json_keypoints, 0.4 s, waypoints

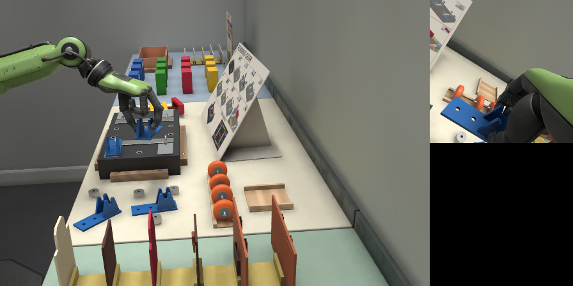R 631 -354 181, 19 -13 -97, 92 -33 22, 29, tips 15 24 125, 24 69 126, 6 68 126, -10 43 55. Base. Camera 581 -1384 566, 19 90 -39, 98 -21 -3
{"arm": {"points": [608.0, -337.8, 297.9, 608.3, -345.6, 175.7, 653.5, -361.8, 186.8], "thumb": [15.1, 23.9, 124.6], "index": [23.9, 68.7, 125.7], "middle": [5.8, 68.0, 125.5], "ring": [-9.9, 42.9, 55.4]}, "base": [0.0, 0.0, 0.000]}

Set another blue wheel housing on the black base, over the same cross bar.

{"arm": {"points": [643.4, -266.0, 261.8, 652.1, -271.4, 141.0, 685.4, -278.2, 148.7], "thumb": [14.8, 34.8, 122.6], "index": [23.7, 65.3, 125.1], "middle": [5.5, 61.7, 123.8], "ring": [-9.9, 42.5, 55.8]}, "base": [0.2, 0.0, 0.000]}
